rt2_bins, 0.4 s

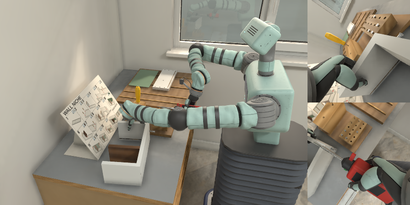R 380 59 197, 28 78 -57, 1 -59 -81, 16, tips 15 19 106, 22 53 101, 4 43 94. L 665 66 86, 22 3 -98, -14 99 -1, 11, tips 12 -22 104, 21 -46 105, 6 -46 105. Base. Camera 254 1094 912, 22 -82 -52, -97 -25 -2

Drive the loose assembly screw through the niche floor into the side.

0 127 128 55 120 121 136 250 128 128 128 128 128 128 128 128 128 128 128 128 128 128 128 255 128 128 128 128 128 128 128 128 128 128 128 128
